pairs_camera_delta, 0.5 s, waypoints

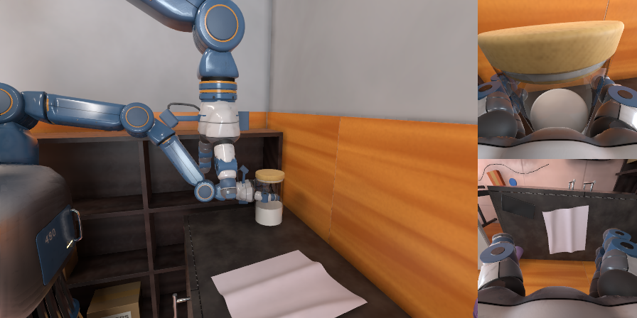R -33 22 402, -1 98 22, -26 -21 94, 115, tips 0 -72 116, 15 70 117, -15 70 117. L 102 112 831, 99 3 14, 13 22 -97, 92, tips 0 57 116, 13 -57 118, -17 -57 118. Camera 429, 0 -98 -22

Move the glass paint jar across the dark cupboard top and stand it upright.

R: position x=-1 y=+0 z=+0 rotation rx=+0.0 ry=+0.0 rz=-0.1 | L: position x=-11 y=-1 z=-5 rotation rx=+0.0 ry=+0.0 rz=-0.2 grip=-14 thumb thumb_x=+0 thumb_y=-24 thumb_z=-1 index index_x=+3 index_y=+20 index_z=+0 middle middle_x=+3 middle_y=+20 middle_z=+0
